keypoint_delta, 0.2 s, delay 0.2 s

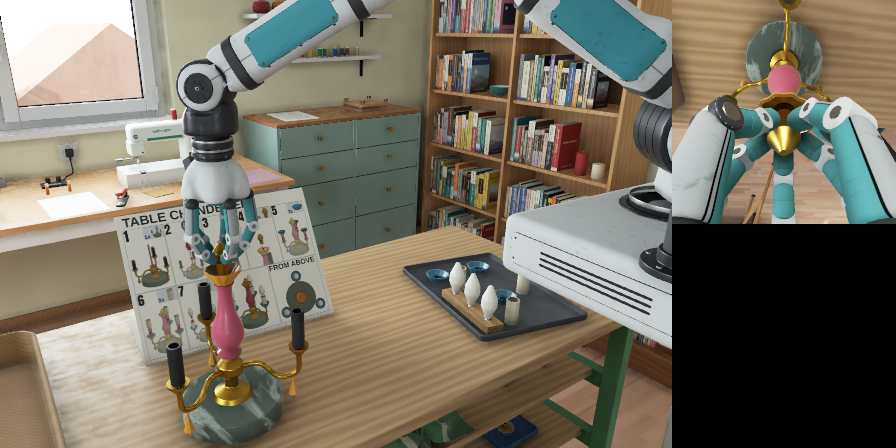R -180 331 789, 0 100 0, 94 1 -33, 21, tips 0 -19 146, 18 -6 144, 11 15 145, -11 15 145, -18 -5 145. Base. Camera 628, 0 34 94, 100 1 0

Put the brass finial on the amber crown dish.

R500503500516501498486500503t499513493i481504488m489483488r511485490l516507491 B500500500
